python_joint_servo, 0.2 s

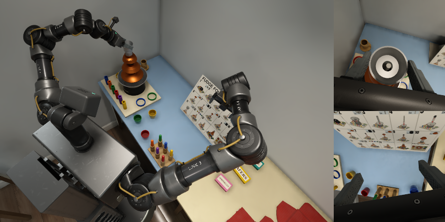R joints 131 33 -124 85 -68 33 144, 605 -298 1089, 17 16 -97, -3 -98 -17, 110. L joints 124 56 -97 104 -69 -2 -54, 625 353 1148, 68 -18 -71, -26 -97 0, 70. Torso joints 665. Base. Camera -6 -375 1867, 46 30 -83, 60 -80 4
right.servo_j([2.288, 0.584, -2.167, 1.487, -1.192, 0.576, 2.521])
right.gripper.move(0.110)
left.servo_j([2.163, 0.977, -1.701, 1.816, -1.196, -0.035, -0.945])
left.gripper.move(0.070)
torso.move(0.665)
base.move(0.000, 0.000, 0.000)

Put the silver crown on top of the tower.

left.servo_j([2.157, 0.979, -1.701, 1.821, -1.192, -0.040, -0.944])
left.gripper.move(0.043)
